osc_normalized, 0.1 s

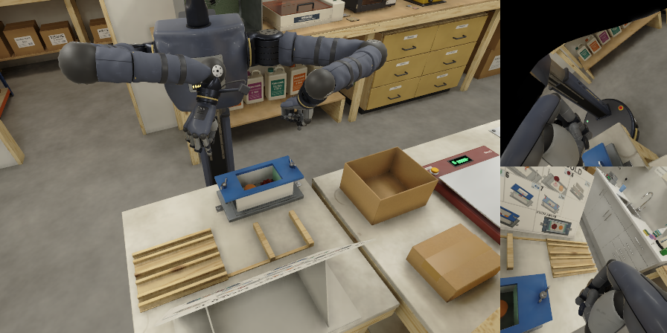R 397 -24 210, -1 0 -100, 85 -52 0, 0, tips 21 44 80, 17 47 124, 6 43 74, -10 40 67, -23 39 60. L 338 262 210, 1 -1 -100, 97 22 1, 0, tips 21 -44 80, 18 -45 124, 6 -43 74, -10 -40 66, -22 -39 60. Base. Camera 1110 -3 774, -74 10 -67, 17 98 -4

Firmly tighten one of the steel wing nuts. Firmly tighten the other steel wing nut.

done
